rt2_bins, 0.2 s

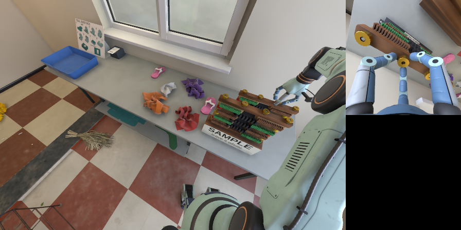R 553 -309 253, -1 0 -100, 27 96 0, 34, tips 0 -25 146, 22 13 146, -22 12 146. Base. Camera 42 220 774, 54 8 -84, 14 -99 0

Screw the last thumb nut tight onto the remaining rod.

0 128 128 128 128 128 219 197 128 130 128 126 127 128 129 127 128 128 128 128
